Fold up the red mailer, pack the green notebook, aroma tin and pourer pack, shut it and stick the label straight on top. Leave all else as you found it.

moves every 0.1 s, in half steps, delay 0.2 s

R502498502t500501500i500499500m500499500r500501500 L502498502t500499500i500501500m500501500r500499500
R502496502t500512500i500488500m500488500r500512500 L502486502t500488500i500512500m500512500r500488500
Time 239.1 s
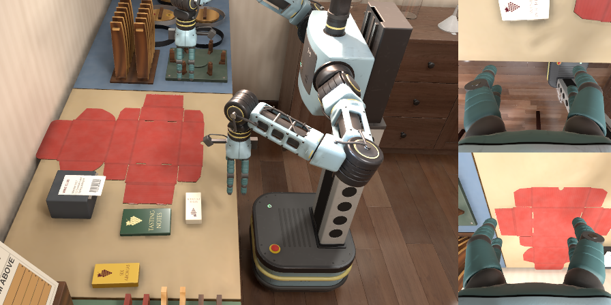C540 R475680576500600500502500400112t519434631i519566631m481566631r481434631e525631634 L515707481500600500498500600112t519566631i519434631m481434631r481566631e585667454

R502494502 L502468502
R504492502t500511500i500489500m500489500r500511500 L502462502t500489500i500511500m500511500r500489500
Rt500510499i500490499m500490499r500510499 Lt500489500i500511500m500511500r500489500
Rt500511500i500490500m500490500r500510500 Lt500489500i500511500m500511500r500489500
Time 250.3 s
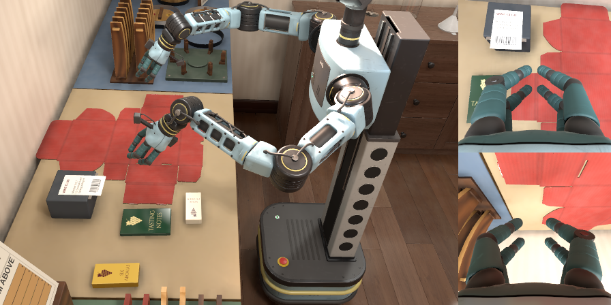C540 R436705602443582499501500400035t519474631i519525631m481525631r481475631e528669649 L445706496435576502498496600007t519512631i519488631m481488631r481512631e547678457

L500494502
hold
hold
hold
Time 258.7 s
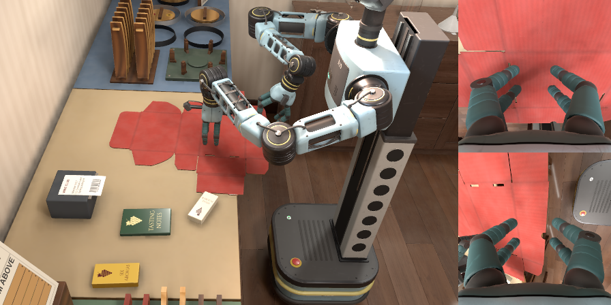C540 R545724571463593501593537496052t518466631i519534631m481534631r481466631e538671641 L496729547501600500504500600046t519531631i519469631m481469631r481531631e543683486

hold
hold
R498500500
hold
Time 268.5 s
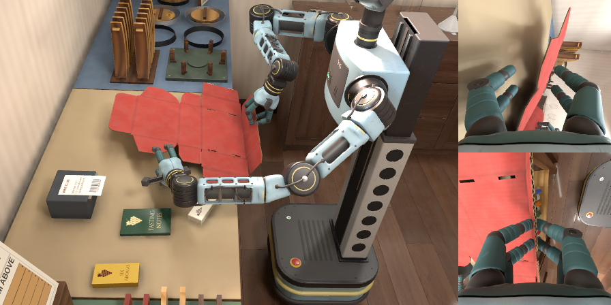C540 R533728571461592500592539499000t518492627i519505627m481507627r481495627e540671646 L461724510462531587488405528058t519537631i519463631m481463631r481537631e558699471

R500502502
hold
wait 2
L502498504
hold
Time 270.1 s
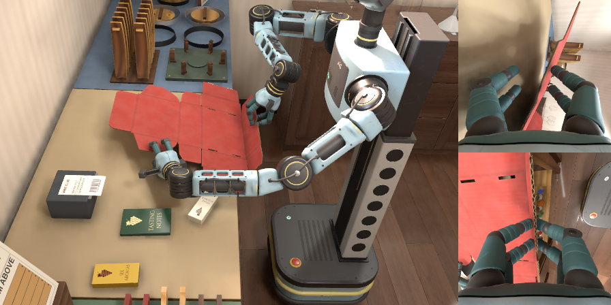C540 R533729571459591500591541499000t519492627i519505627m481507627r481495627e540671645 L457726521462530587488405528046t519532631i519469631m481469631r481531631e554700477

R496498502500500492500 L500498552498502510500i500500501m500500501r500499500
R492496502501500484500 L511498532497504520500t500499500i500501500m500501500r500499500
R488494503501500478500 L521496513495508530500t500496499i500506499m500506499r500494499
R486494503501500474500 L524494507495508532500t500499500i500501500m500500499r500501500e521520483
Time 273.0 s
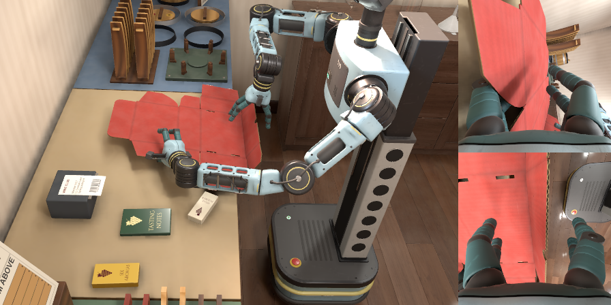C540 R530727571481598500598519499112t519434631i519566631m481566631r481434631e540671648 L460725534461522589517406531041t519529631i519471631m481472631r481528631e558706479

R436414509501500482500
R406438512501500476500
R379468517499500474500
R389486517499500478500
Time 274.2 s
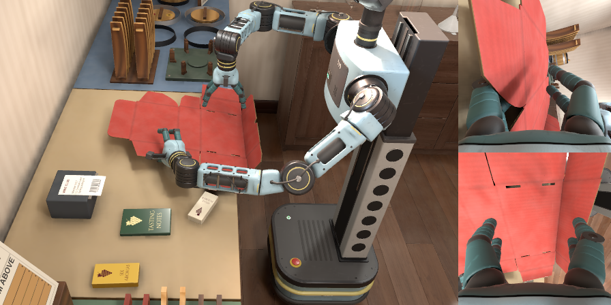C540 R507712574500600500600500499112t519434631i519566631m481566631r481434631e539665643 L460725534461522589517406531041t519529631i519471631m481472631r481528631e558706479

R490612502500492500500
R494598502 Li500501500
R498582502
R500552502498498502500
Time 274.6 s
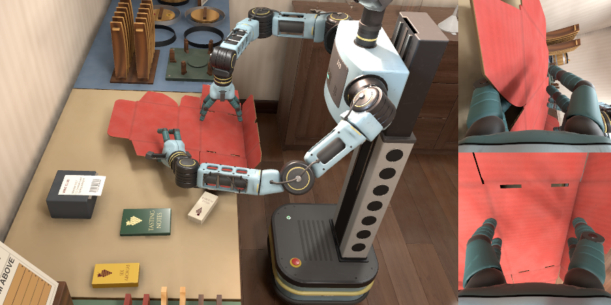C540 R505728574501600500600499503112t519434631i519566631m481566631r481434631e539671643 L460725534461522589517407531041t519529631i519472632m481472631r481528631e558706479

hold
R502514502 Li500502499
R502510502r500502500 Lm500503500
hold
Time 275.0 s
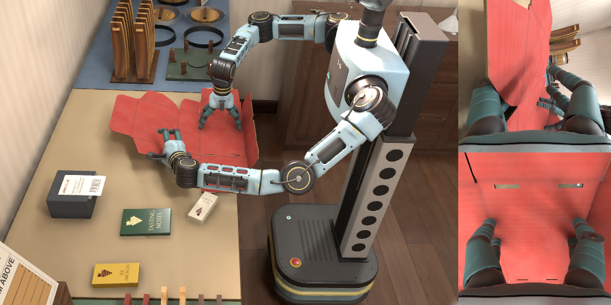C540 R504736574499600500600501504112t519433631i519567631m481566631r481433631e539675643 L460725534461522589517406531042t519529631i519471632m481469631r481528631e558706479

Rr500502500 Li500503499m500504500
Rr500502501 L506484498493504514500t500497500i500505499m500505499r500496500
Ri500499501 L518462491482512541500t500490498i500515496m500515496r500486497
Rm500499501r500503502 L532442489473524565500t500483495i500526492m500527492r500475492
Ri500498501 L548436490469534579500t500477491i500537484m500538484r500465484
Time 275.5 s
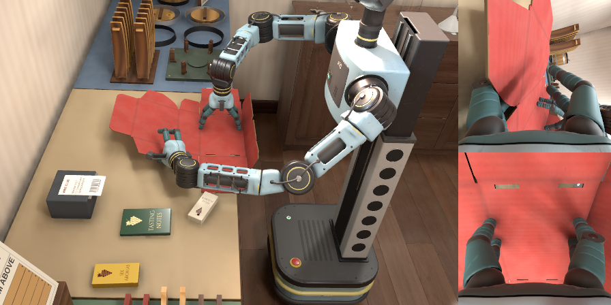C540 R504736574500600500600500504112t519434631i519567631m481567631r481433630e539675642 L460725534461522589519407531041t519528631i519471631m481469632r481528631e558706479

L560438493470542583500t500504502i500496502m500499501r500506502
L572444495472544585500i500483506m500489504
L580450497474546585500t500516506i500476508m500483505r500523508
Ri500499500 L588460498476548585500t500507502i500482504m500489503r500512504e531502465
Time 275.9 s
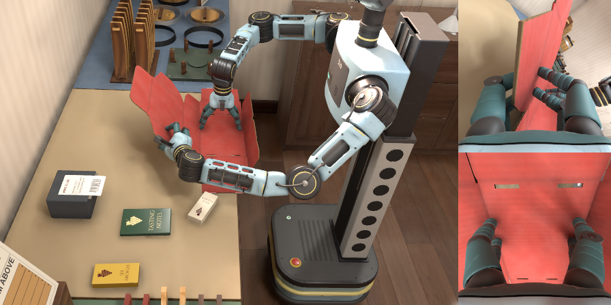C540 R505736574499600499600501505112t519435631i519566631m481566631r481434631e539675643 L467716533466522591557427539001t519511626i519494625m481489627r481504624e561706474

L594468498478548587500t500502500m500494501r500504501
L598478498482548587500t500499499m500498500
Ri500499500r500499500 L568488501488532557500t500501499i500498499m500498499r500502499
Rt500497499r500498499 L506498504500504504500t500502500i500501499m500500499
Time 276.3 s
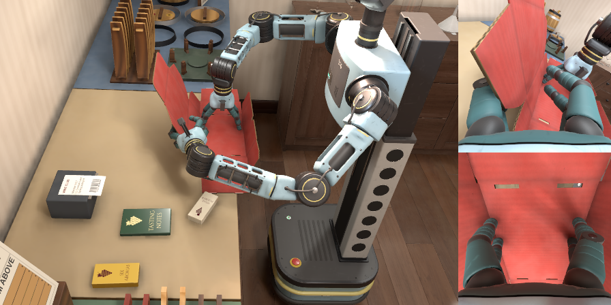C540 R505735574499600500600501504112t519436632i519566631m481566631r481436632e539675643 L480708532479523595591469528042t519525632i519467633m481470633r481525632e567707468

Rt500496499 L450508508510478454500t500504500m500500499r500504500
Rm500500499r500497498 L418518510517462423500i500503499m500501499
Rt500495498 L408528510520454409500i500503499m500502499
Rr500497499 L406538508524450407500i500504499m500503500
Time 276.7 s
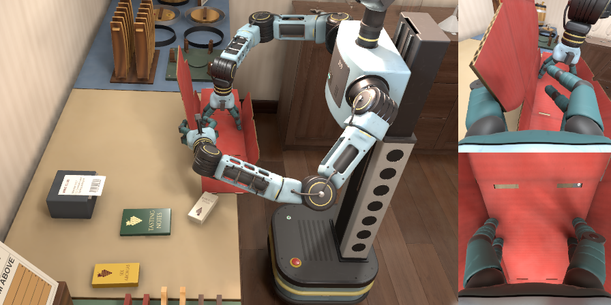C540 R505736574499600500600501504112t519436632i519566631m481566632r481436632e539676643 L485707532483523596596483521045t519527631i519465632m481468632r481526631e569708467

R498502502r500497499 L410548506528448407500i500504499m500503500
R498484502500500498500t500495498r500497499 L416558504532448407500i500504499
R498468502 L434554501527454423500i500504499
R502452502i500500501 L460536500518470449500
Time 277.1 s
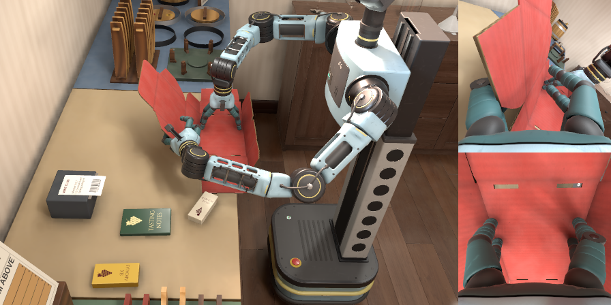C540 R505736574499600500600501504112t518435631i519566631m481566631r481435631e539675642 L469714533469522593563432537043t519529631i519469631m481471631r481528631e561706474

R503452528t500501500i500501500r500501500 Li500503500
R503466574t500503501 Li500501501
R499482618r500501501e536486591 Li500500501
R496494646e549488604
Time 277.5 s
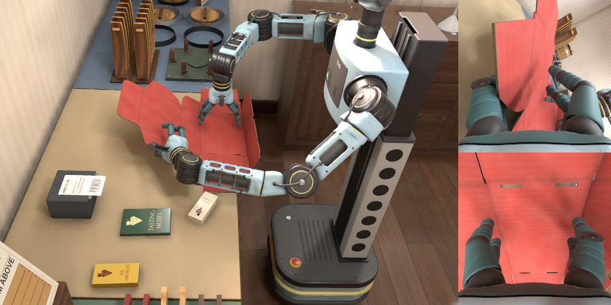C540 R504730575500600500600500504112t518431630i519566631m481566631r481433630e539673643 L462719532461522590537415537040t519529631i519472630m481471631r481528631e560706476

R497496656
R499496658
R499504652
R498518644
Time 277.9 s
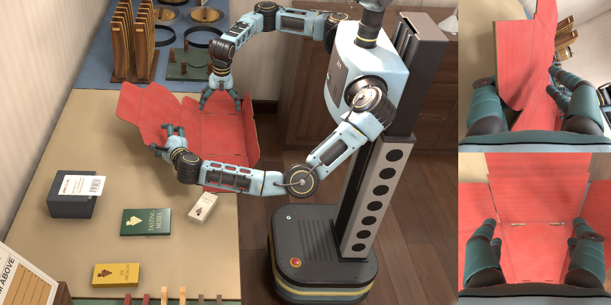C540 R503728595500600499600500504112t518433631i519566631m481566631r481434631e546671659 L462720533461523589535414537040t519529631i519472631m481471631r481528631e560707476

R499536618
R499556578
R502554542
R501538516
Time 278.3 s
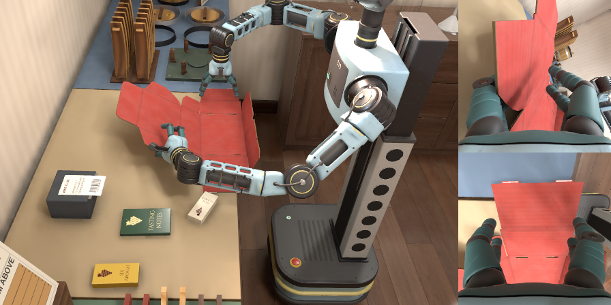C540 R503730618500600499600500504112t518433631i519566631m481566631r481434631e557672673 L462720533461523589535414537040t519529631i519472631m481471631r481528631e560707476

hold
Rm500500501
Ri500499501r500501500
Ri500498501
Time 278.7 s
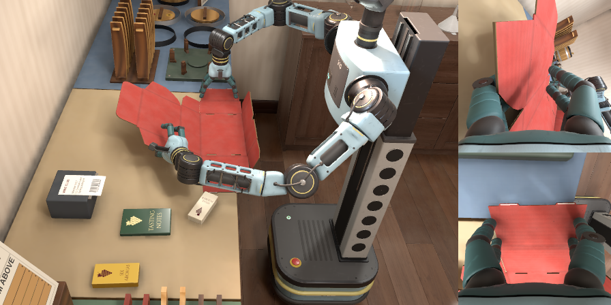C540 R503736623500600500600500505112t518433631i519567631m481566630r481433631e559674674 L462719532460522589535414537040t519529631i519472631m481471631r481528631e560707476

Rt500501501
hold
Rt501501501 L500498504
Rt501501500i500497501m500499501 L498500504
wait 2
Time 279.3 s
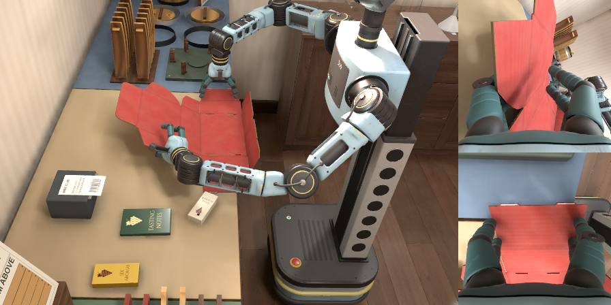C540 R502736623500600500600500504112t518434631i519567631m481567631r481434631e559674674 L462720532460522589535414537041t519529631i519472631m481471631r481528631e560707476

Rm500498500 L500498504
Ri500496501
hold
L504496504498502504500m500501500r500499500
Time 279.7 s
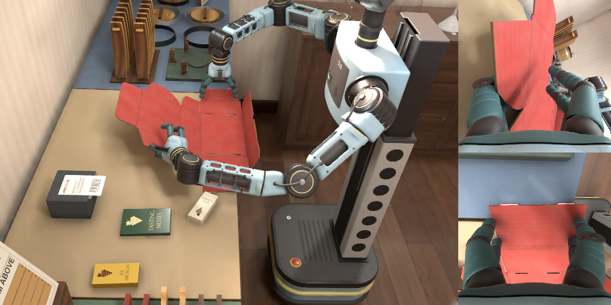C540 R502736623500600500600500505112t519434631i519567631m481567631r481434631e559674674 L462720532460522589535414537041t519529631i519472631m481471631r481528631e559707476

Ri500496502m500498501 L524482503489512524500t500495499i500508498m500508498r500492498
R502512504 L546464504480526549500t500494499i500509498m500510498r500491498e519498473
L566454503473536569500t500494499i500509498r500491498
Ri500495502r500501501 L576450501471542577500t500494499i500509498m500508498r500492498
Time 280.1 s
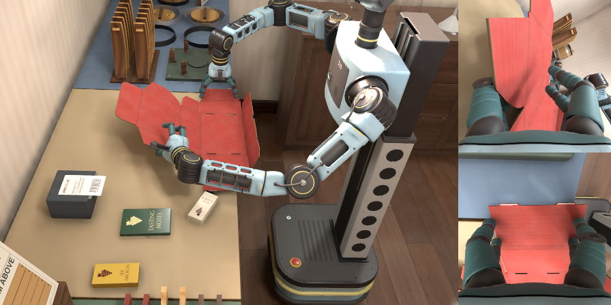C540 R502736623500600500600500505112t519434631i519567630m481567631r481434631e559674674 L463718533462522590542418538036t519527631i519474631m481474631r481525631e560707476

Rm500497501 L582454500473546581500t500494499i500509498m500509498r500492498
Rt500502501r500502501 L586460498475548581500t500494499i500509498m500510498r500492498
Ri500495502 L594468500480550583500t500494499i500509498m500510497r500492498
L602480500480550583500t500493499i500510498m500511497r500492498
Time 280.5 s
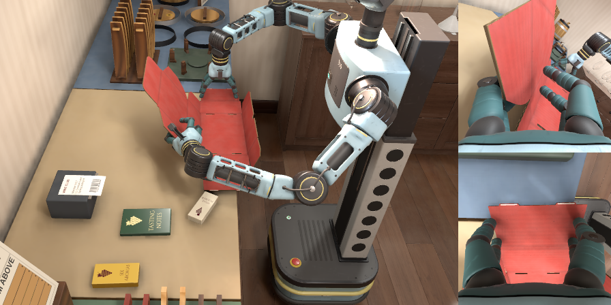C540 R503736623500600500600500505112t519433631i519567631m481566631r481433631e559673674 L477710533475523594583455534018t519518629i519484628m481483629r481514628e566707469

L608494499480548583500t500493498i500510497m500511496r500492498
Rt501502501 L610508501480544585500t500493498i500510497m500511496r500491498
L608522501482542587500t500493499i500509497m500512496r500491498e563514467
Ri500494502m500497502 L604536502482542587500t500494499i500509497m500512496r500491497
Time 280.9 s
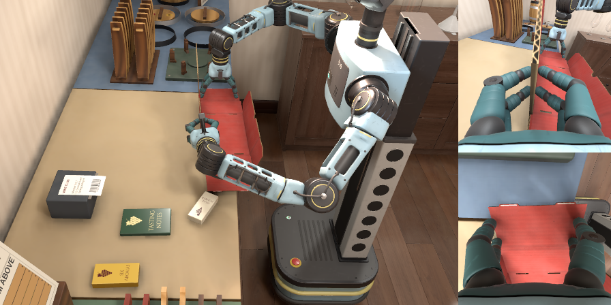C540 R502736623500600500600500506112t518434631i519567631m481567631r481434631e559673675 L494708532488526596599501512001t519511627i519493627m481491628r481507626e574710464

L596550502484542587500t500494498i500510496m500513494r500489495
L578556501485538579500t500495498i500508497m500511495r500491496
Rm500496501 L532528499493516534500t500498499i500502499m500503498r500497498
Ri500495502 L480490497503494484500t500500499i500499500m500499500r500501500
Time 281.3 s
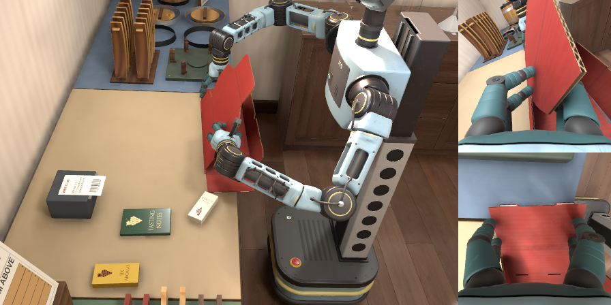C540 R503736623500600500600500505112t518433631i519566631m481566631r481433631e559673674 L508713533494530595590543492000t519509628i519495627m481491628r481506628e582711461

Rt501503501 L438464497512476445500t500502500i500497500m500497500r500503500
L416454500515468427500t500500499i500500499m500500499r500500499
Rr500503500 L406460502517464421500t500502500i500498500m500499500r500501500
Rm500496502 L402470504519462419500t500505500i500494500m500495500r500506500
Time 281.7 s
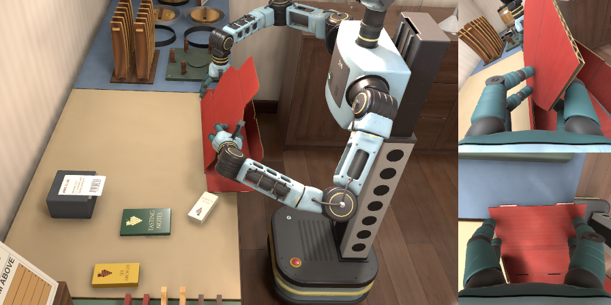C540 R503736623500600500600500505112t519434631i519566631m481566631r481433631e559673674 L506712532494529595592538494002t519511628i519492628m481489628r481508628e583712461

L398482504518458417500t500510502i500486502m500490502r500512502
L396494506518456415500i500485503r500512503
Ri500494503r500502501 L398506506518454413500t500510502i500481503m500489502r500513503
L404514508518454415500t500508502i500487502m500492502r500510502
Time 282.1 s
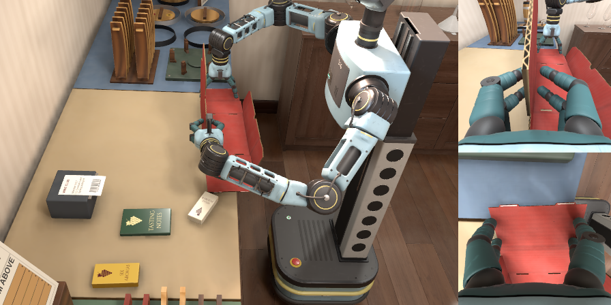C540 R502736623500600500600500505112t519434631i519567631m481567631r481434630e559673674 L491708532486524596599495515017t519517629i519484628m481484629r481514628e573709465

Rm500495502r500502502 L430514507515464437500t500506501i500495501m500494501
L460508506508478464500m500496501
Ri500493502 L482504503503488484500i500503500
Rm500495502 Li500502500
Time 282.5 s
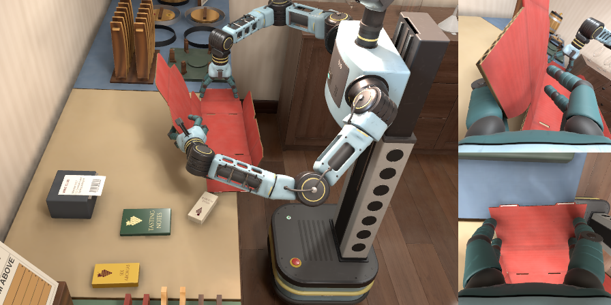C540 R502736623500600500600500505112t519434631i519567631m481567631r481434631e559673674 L476710533475523594582453533039t519526631i519471631m481475631r481526631e565707470

Lr500501500
Rm500495502
L501500486t500502500i500499500m500498500r500502500
Rr500503501 L502502460
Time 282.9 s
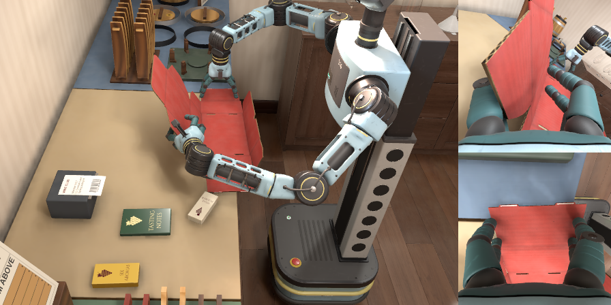C540 R503736623500600500600500505112t519434631i519566631m481566631r481434631e559673674 L476710533474523594580451535037t519527631i519473631m481473631r481526631e565707470

L505502434
L504504418
R502498500 L506504414
R502468500m500494502 L506504412
